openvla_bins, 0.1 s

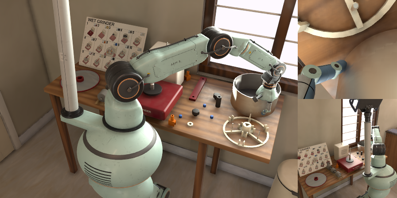R 551 60 1456, 2 80 60, -12 -59 80, 0, tips 0 -9 146, 4 4 146, -5 4 146. Base. Camera 979, -2 -79 -61

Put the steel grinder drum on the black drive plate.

127 126 128 143 126 130 84 128 128 128 128 128 128 128 128 128 128 128 128
